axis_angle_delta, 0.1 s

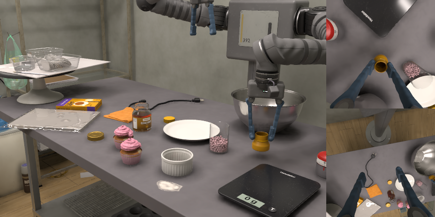R 312 -154 323, 2 8 -100, 13 99 9, 96. L 664 295 71, 1 0 -100, 43 -90 0, 36. Camera 1610 691 463, -74 -61 -30, -63 77 0

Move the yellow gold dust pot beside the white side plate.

right position: 2.4 0.8 -4.4; rotation: 0.56 -0.02 -0.83 21.6; gripper: 9.0
left position: -2.0 -5.3 3.9; rotation: -0.02 0.94 -0.34 0.2; gripper: 2.8
